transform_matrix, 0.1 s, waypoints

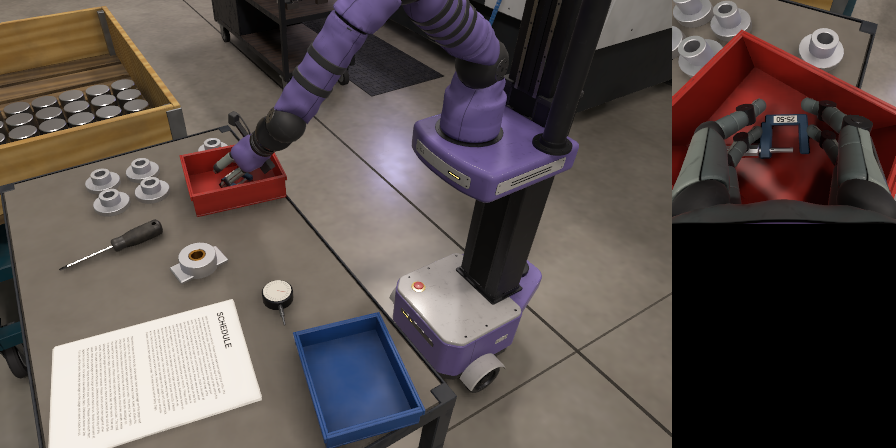R 617 -168 875, 29 -64 -71, -91 -42 0, 38, tips 18 -27 146, 18 27 146, -18 35 148, -18 -35 148. Camera 908 806 1555, -38 -66 -65, -86 50 0
matrix: 0.301 -0.908 0.290 0.617 -0.648 -0.418 -0.637 -0.168 0.700 0.003 -0.714 0.875; gripper: 0.038; thumb: 0.018 -0.027 0.146; index: 0.018 0.027 0.146; middle: -0.018 0.035 0.148; ring: -0.018 -0.035 0.148

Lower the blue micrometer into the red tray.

matrix: 0.300 -0.908 0.292 0.616 -0.649 -0.419 -0.635 -0.168 0.699 0.001 -0.715 0.874; thumb: 0.018 -0.027 0.147; middle: -0.018 -0.009 0.131; ring: -0.018 0.009 0.131
